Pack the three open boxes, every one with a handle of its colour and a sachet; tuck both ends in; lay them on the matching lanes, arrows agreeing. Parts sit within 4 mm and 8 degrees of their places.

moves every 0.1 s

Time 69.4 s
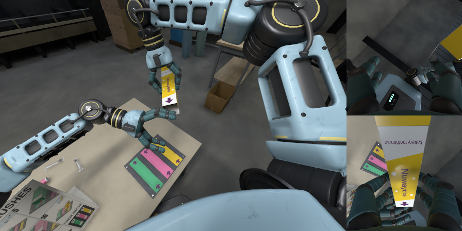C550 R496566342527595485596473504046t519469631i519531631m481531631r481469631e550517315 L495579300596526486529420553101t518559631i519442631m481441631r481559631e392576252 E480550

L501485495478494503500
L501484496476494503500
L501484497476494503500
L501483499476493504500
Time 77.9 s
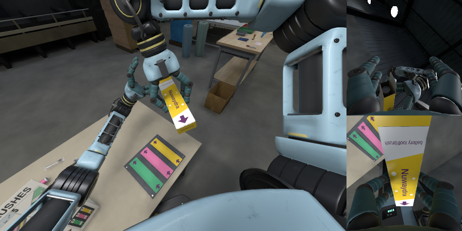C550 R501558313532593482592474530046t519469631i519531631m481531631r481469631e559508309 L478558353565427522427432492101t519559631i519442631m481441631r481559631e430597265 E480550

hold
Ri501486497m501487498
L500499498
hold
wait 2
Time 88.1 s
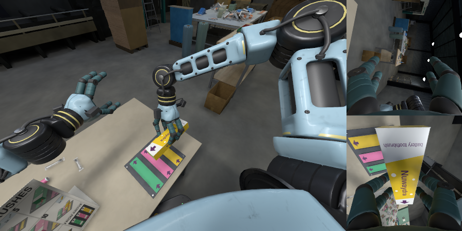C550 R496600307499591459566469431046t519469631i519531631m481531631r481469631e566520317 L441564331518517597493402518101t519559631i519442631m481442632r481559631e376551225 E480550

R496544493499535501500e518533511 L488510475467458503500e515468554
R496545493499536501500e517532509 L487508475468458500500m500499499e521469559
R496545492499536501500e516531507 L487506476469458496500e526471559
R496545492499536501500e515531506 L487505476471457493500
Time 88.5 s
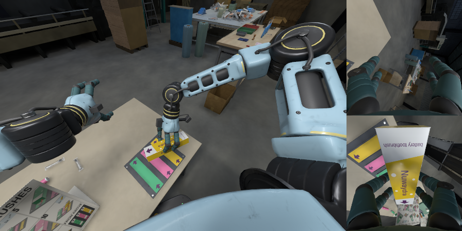C550 R493614305484591461536469412046t519469631i519531631m481531631r481469631e570529319 L435568323479548585479413544101t519559631i519442631m481441631r481559631e380542239 E480550

R496545491499536501500e514532505 L487504476472457489500
R495544491499536501500e512533505 L487503477474457486500e525477535
R495545491499536501500e510533504 L487503478476457483500e520472522
R495545491499536502500e507534504 L486503479478457480500e516468510
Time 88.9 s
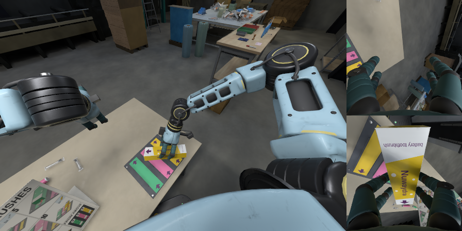C550 R491628303470590469501467405046t519469631i519531631m481531631r481469631e573539321 L429571316455572553448431550101t519559631i519442631m481441631r481559631e387535250 E480550

R495545490499536502500e505536503 L485504479481457477500e511468499
R495544490499535502500e506542501 L484504479484457475500e504476492
R494543489499535502500e509551498 L483504479488457473500e496490487
R494540490500533502500e512558493 L483504478491457472500e489503483
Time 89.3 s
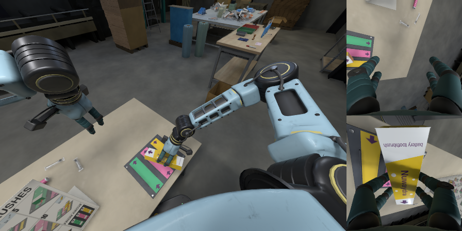C550 R490642301460589480468466412046t519469631i519531631m481531631r481469631e575551322 L424573309459590518415456529101t519559631i519442631m481441631r481559631e389527248 E480550

R494535492500530502500e514558489 L482505478494457471500e483512477
R496528495501524502500e513551487 L482506478497459472500e480516471
R497521497501518501500e510539488 L482506479499462474500
R499514498501512501500e507527490 L485505482500468478500
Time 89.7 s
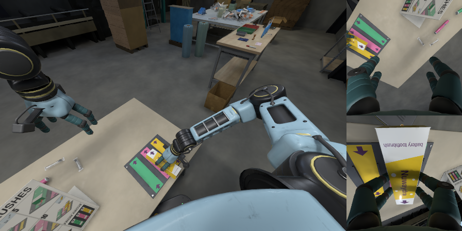C550 R488652299455589491446465424046t519469631i519531631m481531631r481469631e579567318 L420575302484599501402484490101t519559631i519442631m481441631r481559631e383531240 E480550

L488503486501475483500
L493502491501484489500
L497501495500491494500
hold
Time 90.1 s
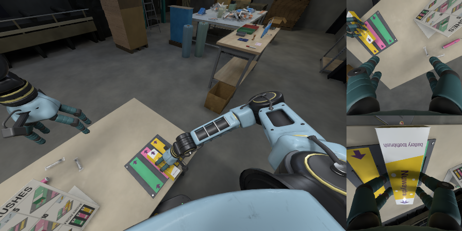C550 R488654299454589495441465427046t519469631i519531631m481531631r481469631e580571317 L417576299499600500405499468101t519559631i519442631m481441631r481559631e380535233 E480550

hold
hold
hold
hold
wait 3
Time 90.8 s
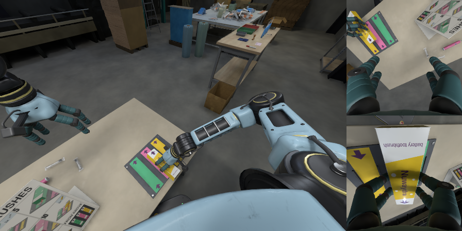C550 R488654299454588495441465427046t519469631i519531631m481531631r481469631e580571317 L417576299500600500406500467101t519559631i519442631m481441631r481559631e380535233 E480550

hold
R500503513e501504498
R500506527501501500500
R499508539
R499509544
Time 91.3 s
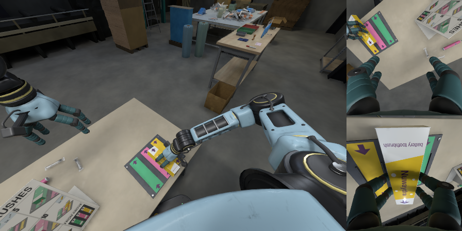C550 R488655306454589495441465427046t519469631i519531631m481531631r481469631e580571317 L417576299500600500406500467101t519559631i519442631m481441631r481559631e380535233 E480550

R499509546
R499509546501501500500
R499509545501501499500
R499509541503501498500e485498506
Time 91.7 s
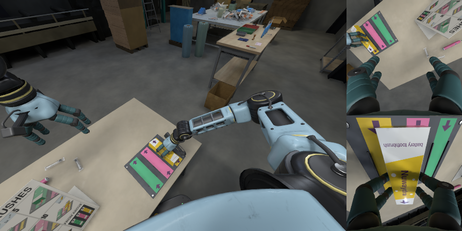C550 R487659319454589496440466427046t519469631i519531631m481531631r481469631e578570318 L417576298500600500406500467101t519559631i519442631m481441631r481559631e380535233 E480550

R498509531506501495500e481498507
R498510520510501492500
R497510508514501488500
R497510501517500486500
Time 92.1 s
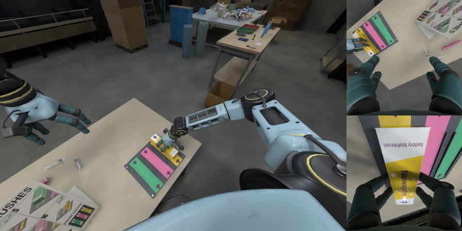C550 R487662328460592503438475425046t519469631i519531631m481531631r481469631e573570320 L417576298500600500406500467101t519559631i519442631m481441631r481559631e380535233 E480550

R496510497519500485500
R496510495520500485500
R496510495517501487500
R497509496514501490500
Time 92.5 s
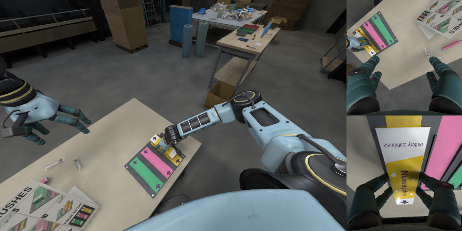C550 R486665327475595520436500423046t519469631i519531631m481531631r481469631e565573320 L417576298500600500406500467101t519559631i519442631m481441631r481559631e380535233 E480550

R499509497
R500508499504500498500
R501507499
R501505499499500501500
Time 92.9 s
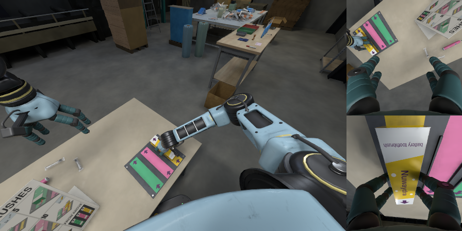C550 R485668327479594527436508423046t519469631i519531631m481531631r481469631e561576320 L417576298500600500406500467101t519559631i519442631m481441631r481559631e380535233 E480550

R501503499
hold
hold
hold
R502500500499500501500
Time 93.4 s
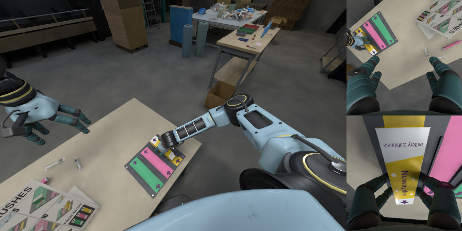C550 R485669327479594526436507423046t519469631i519531631m481531631r481469631e561576320 L417576298500600500406500467101t519559631i519442631m481441631r481559631e380535233 E480550

R502501500498500503500e502497501
R502501501496500504500e504497501
R502502501496500504500
R502501500496500503500
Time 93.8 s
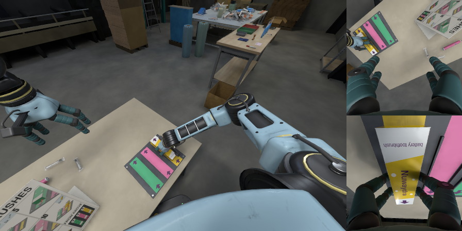C550 R486670327476594523436503423046t519469631i519531631m481531631r481469631e562575320 L417576298500600500406500467101t519559631i519442631m481441631r481559631e380535233 E480550

R502501499
hold
R501500499t500506499i500490498m501489497r500511497
Rt500502500i500497500m500496500r500504500
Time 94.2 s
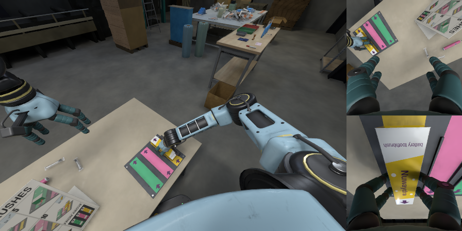C550 R486670327475594521436500423046t519469631i519531631m481531631r481469631e563575320 L417576298500600500406500467101t519559631i519442631m481441631r481559631e380535233 E480550

Rt500499500i500501500m500501500r500499500
Rt500497500i500503500m500503500r500497500
Rt500495500i500505500m500505500r500495500
hold
